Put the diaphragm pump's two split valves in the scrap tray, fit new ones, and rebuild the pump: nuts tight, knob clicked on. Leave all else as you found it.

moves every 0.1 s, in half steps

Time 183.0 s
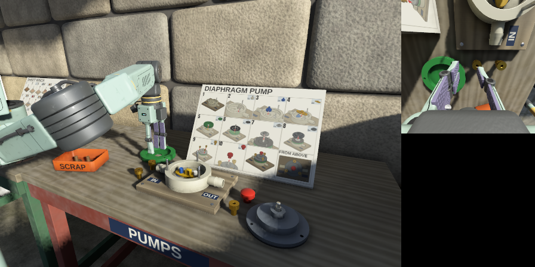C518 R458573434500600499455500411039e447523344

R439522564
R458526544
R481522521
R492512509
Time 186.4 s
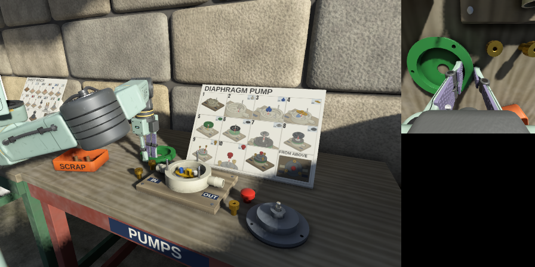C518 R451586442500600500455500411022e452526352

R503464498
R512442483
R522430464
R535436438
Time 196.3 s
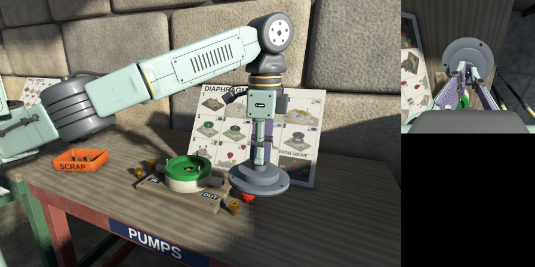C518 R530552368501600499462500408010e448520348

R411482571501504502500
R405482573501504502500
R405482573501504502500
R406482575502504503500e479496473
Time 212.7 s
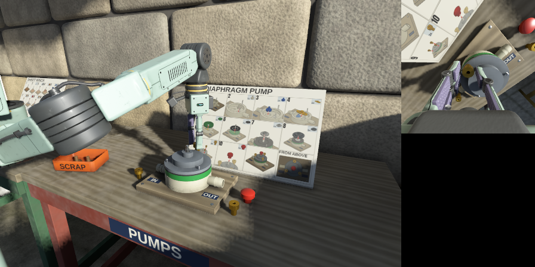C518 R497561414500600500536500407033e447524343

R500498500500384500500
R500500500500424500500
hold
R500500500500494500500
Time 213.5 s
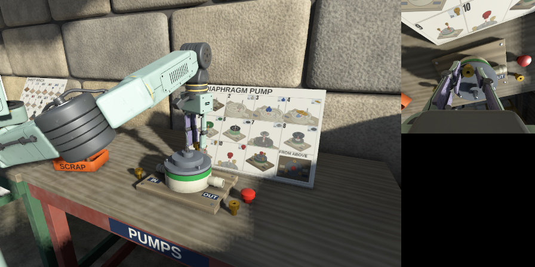C518 R497561414500600500572500431031e448527343

R500500500500510500500
R502500499500518500500
R500500500500556500500
R498500501500598500500
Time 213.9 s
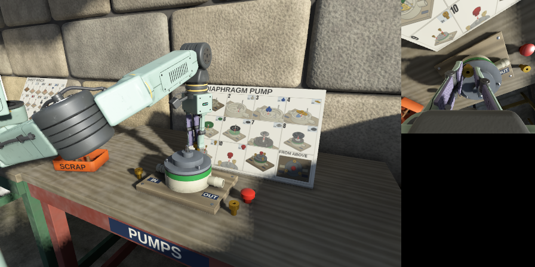C518 R497561414500600500550500413023e448526343

R498500501500622500500e486466498
R498500501500626500500
R500500500500624500500
R500500500500624500500
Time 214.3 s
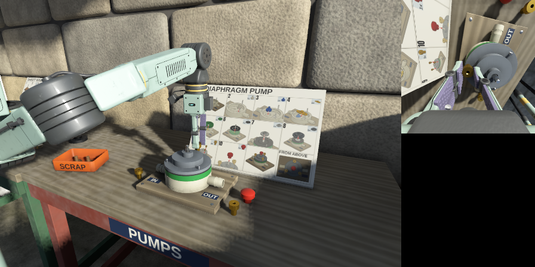C518 R497561414500600500464500407023e445519342

R500500500500624500500e498494501
R500500503500626500500
R501500502500624500500e503506500
R501500502500626500500
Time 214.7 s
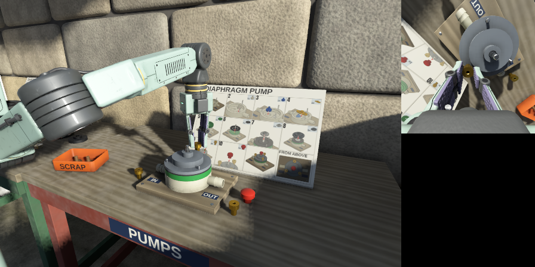C518 R497561414500600500405500469023e444518343

R501500502500628500500e503506500
R501500502500628500500e500500500
R501500502500628500500e500502500
R500500500500624500500e499500498
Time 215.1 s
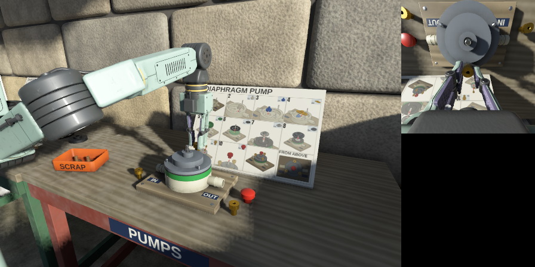C518 R496561414500600500417500556023e444518343

R500500500500626500500e497496500
R500500500500624500500e502502499
R500500500500626500500
R500500500500626500500e502504499
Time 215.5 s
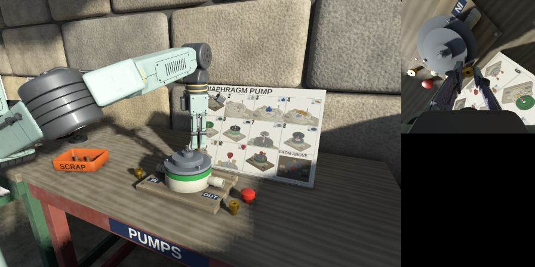C518 R497561414500600500490500600023e444517343

R500500500500628500500e500500500
R500500500500626500500e504510499
R500500500500626500500e500500500
R500500500500626500500e500502500
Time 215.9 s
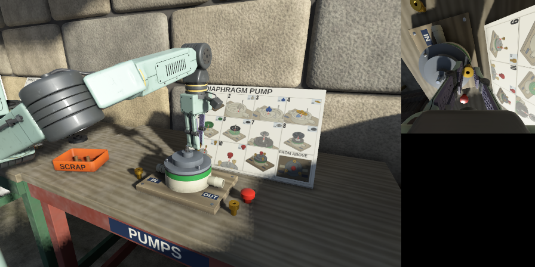C518 R497561414500600500572500569023e445518343

R500500500500624500500e500500500
R500500500500626500500e497496500
R500502500500626500500e496490501
R500502500500618500500e497496500
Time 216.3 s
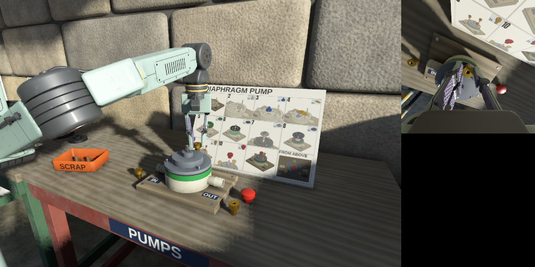C518 R497561414500600500599500486023e444517343

R500500500500574500500
hold
hold
R500500500500500500500
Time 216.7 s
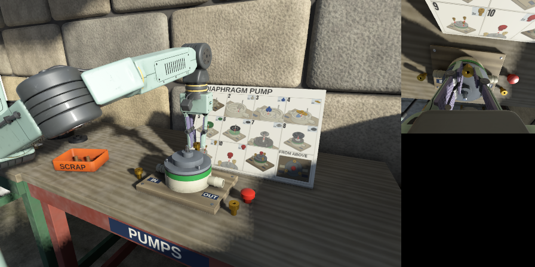C518 R497561414500600500594500465023e444517343

R498500501500500500510
R498500501500496500500
R500500500500484500500
R502500499500444500500
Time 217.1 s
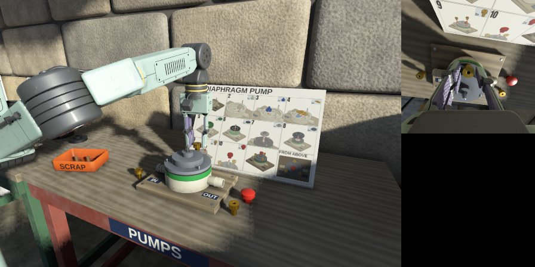C518 R497561414500600500596500473033e444517343

R500500500500404500500
R500502500500380500500
R500502500500374500500
R500500500500374500500
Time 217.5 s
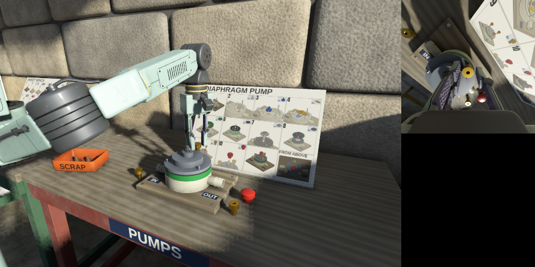C518 R497562414500600500584500554033e446523342

R500500500500372500500e504508502
R500500500500374500500
R500500500500374500500e500498500
R500500500500372500500e499496498
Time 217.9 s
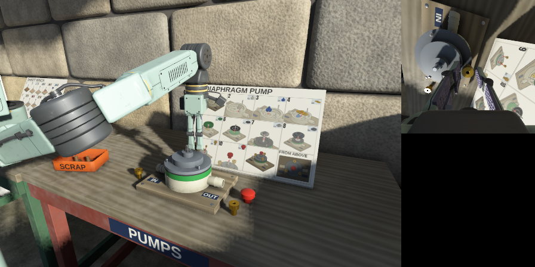C518 R497562414500600500510500599033e447525343

R500500500500372500500
R500500500500374500500e497496500
R500500500500372500500
R499500498500376500500e499498498
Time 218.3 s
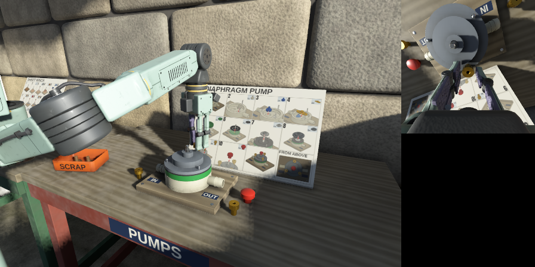C518 R497561414500600500428500569033e447524343

R500500500500372500500e499498498
R500500500500376500500
R500500500500376500500e497496500
R500500500500374500500
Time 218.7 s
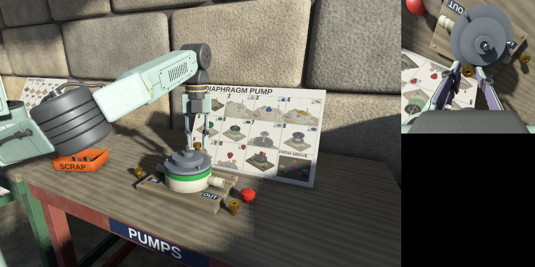C518 R497562414500600500401500487033e447524343

R500500500500376500500e503508500
R500500500500376500500e499498498
R500500500500372500500e499498498
R500500500500374500500e499498498
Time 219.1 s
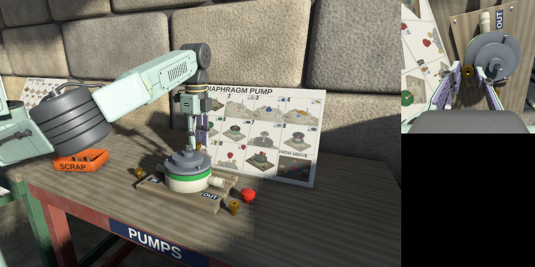C518 R496561414500600500449500414033e447524342

R500500500500374500500e498494501
R502500499500376500500
R500498500500374500500e500500500
R500500500500374500500e500498500
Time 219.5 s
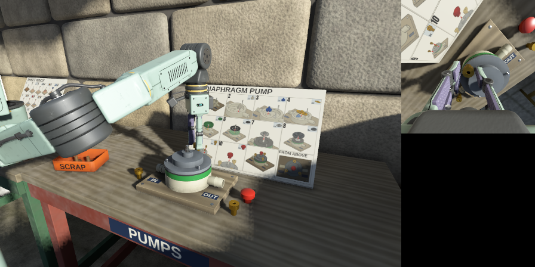C518 R497561414500600500535500406033e447525343

R500500500500384500500
R500500500500424500500
R500502500500470500500
hold
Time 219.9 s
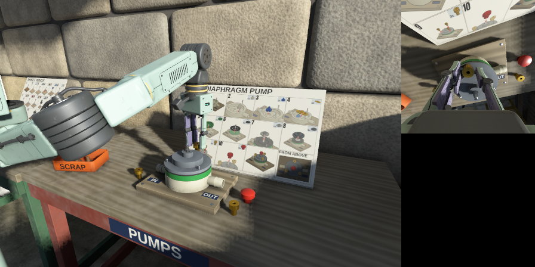C518 R497562414500600500573500431033e448526343

hold
R500500500500506500484
R500500500500508500500
R500500500500510500500
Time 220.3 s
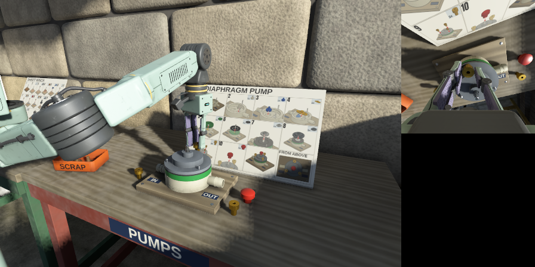C518 R497562414500600500570500429025e448526342

R500500500500518500500
R498500501500556500500
R498500501500598500500
R498500501500620500500e487468500
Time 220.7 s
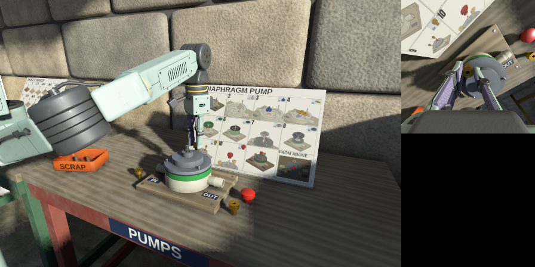C518 R497562414500600500528500404023e447524342

R500500503500624500500
R501500502500622500500
R501500502500624500500e494486502
R501500502500626500500
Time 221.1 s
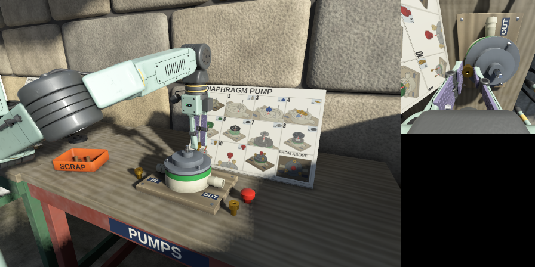C518 R496562414500600500444500417023e444518342

R501500502500626500500e501500502
R501500502500626500500e503504500
R501500502500624500500e500500500
R501500502500626500500e501502502
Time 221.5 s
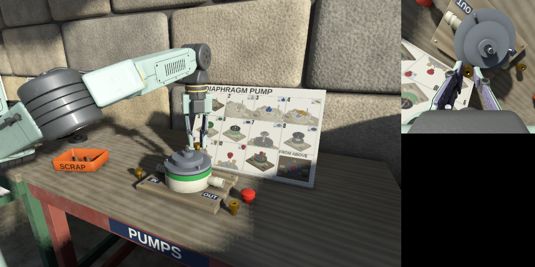C518 R496562414500600500400500492023e444518343

R501500502500624500500e501502502
R500500500500626500500e504510499
R500500500500626500500
R500500500500624500500e502504499
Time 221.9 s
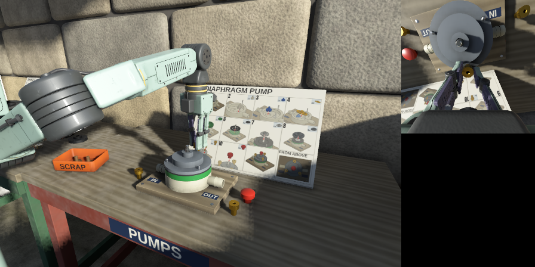C518 R497562414500600500431500573023e444518343

R500500500500626500500
R500500500500626500500e502506499
R500500500500626500500e500502500
R500500500500626500500e500502500
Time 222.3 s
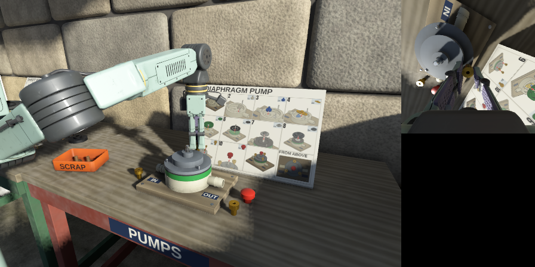C518 R497562414500600500514500599023e445519343

R500500500500626500500e500500500
R500500500500626500500e499498498
R500500500500624500500e502504499
R500500500500626500500
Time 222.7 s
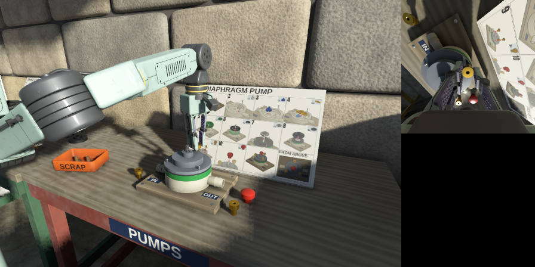C518 R497562414500600500586500551023e444518343

R500500500500626500500e502504499
R498500501500626500500e499500498
R498500501500616500500e499500498
R498500501500576500500
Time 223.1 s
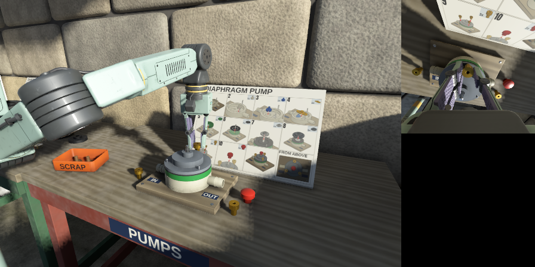C518 R497562414500600500595500470023e444518343

hold
hold
hold
R498500501500496500510
R498500501500484500500
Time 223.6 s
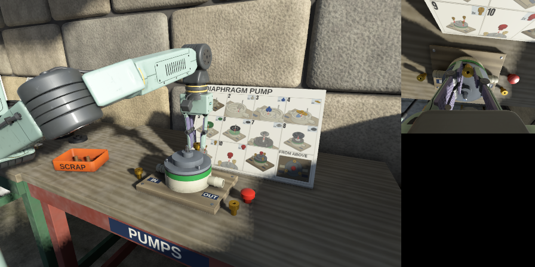C518 R497562414500600500594500465023e444517343

R498500501500442500500
R500500500500400500500e513532497
R502500499500380500500
R502500499500376500500
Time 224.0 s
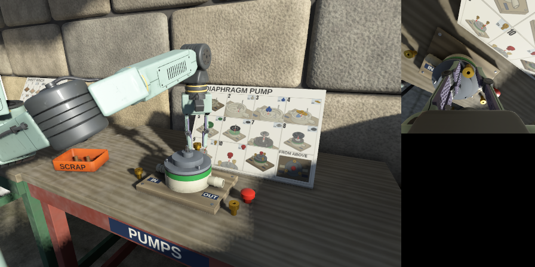C518 R497562414500600500597500523033e446522342

R500500500500374500500e504510502
R500500500500372500500e500502500
R500500500500372500500
R500500500500372500500e500498500
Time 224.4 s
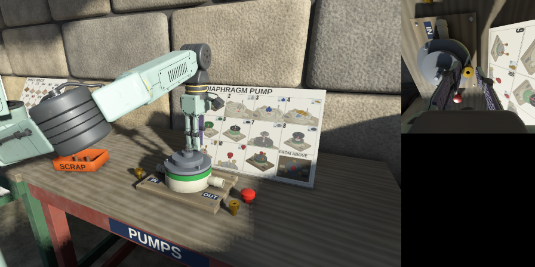C518 R497562414500600500541500591033e447525343

R500502500500376500500
R499500498500374500500e497494500
R500500500500374500500e497496500
R500500500500372500500
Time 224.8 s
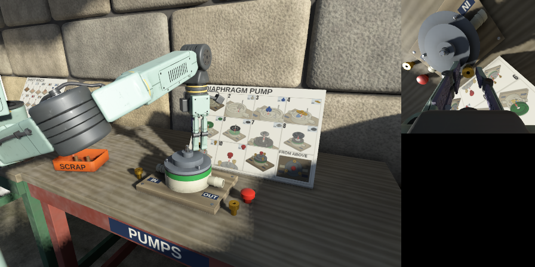C518 R497562414500600500456500590033e447524343

R500498500500374500500e500500500
R500500500500372500500e499496498
R500500500500374500500
R500500500500374500500e499498498
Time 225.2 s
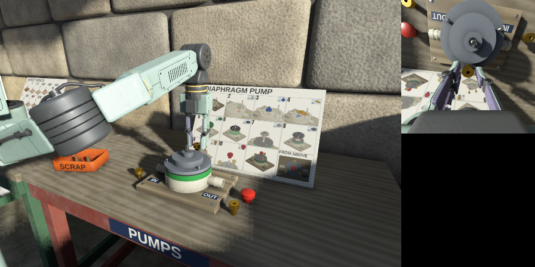C518 R496562414500600500402500522033e447525343

R500502500500372500500
R500500500500374500500e497494500
R500500500500372500500e497496500
R502500499500374500500
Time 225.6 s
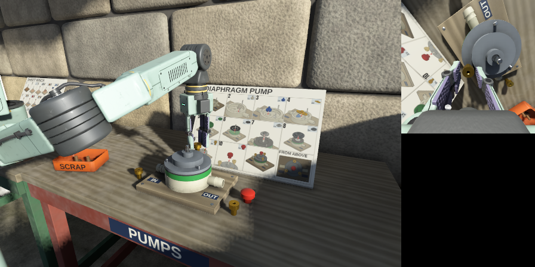C518 R497562414500600500423500436033e447524342

R500498500500374500500e497494500
R500500500500374500500
R499500498500374500500e499498498
R500502500500376500500e499498498
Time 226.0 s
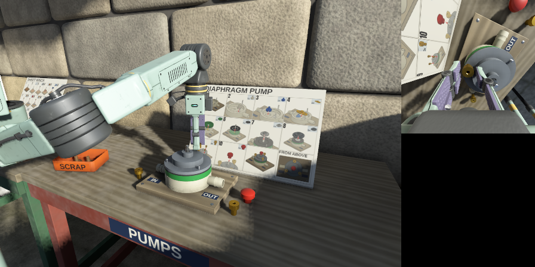C518 R497562414500600500502500400033e447525342

R500500500500374500500
R500498500500382500500
R501500502500424500500
R501500502500470500500
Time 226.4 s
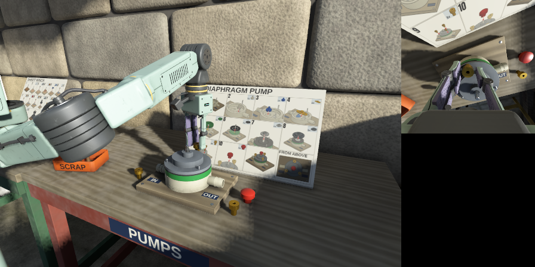C518 R497562414500600500570500429033e448527343

hold
hold
R500502500500504500484
R500502500500508500500
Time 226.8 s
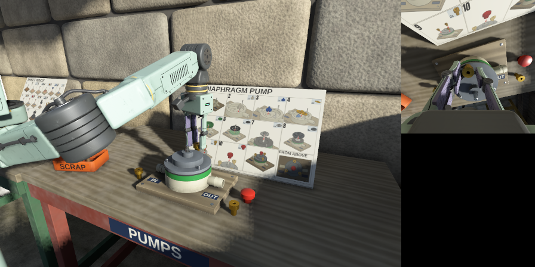C518 R497562414500600500572500430031e448527343

R500500500500510500500
R500500500500518500500
R498500501500556500500e492480499
R498500501500598500500
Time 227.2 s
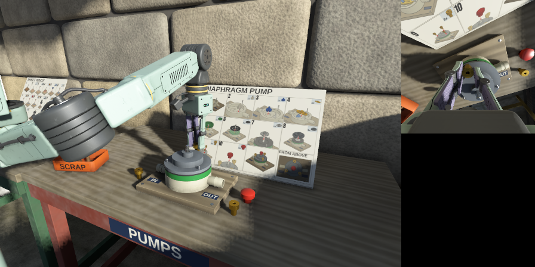C518 R497562414500600500557500418023e448526343

R498500501500622500500
R498500501500626500500
R498500501500624500500
R498500501500624500500
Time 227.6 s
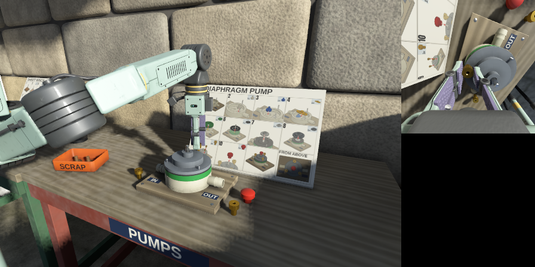C518 R497562414500600500474500403023e445520342

R500500503500626500500e496488501
R500500503500626500500
R500500503500626500500e503506500
R500500503500624500500
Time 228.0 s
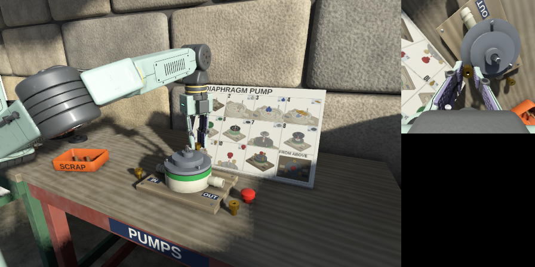C518 R496562414500600500408500460023e444518342

R501500502500624500500e506510501
R501500502500628500500
R501500502502626499500e504508499
R501500502502624499500e502506499
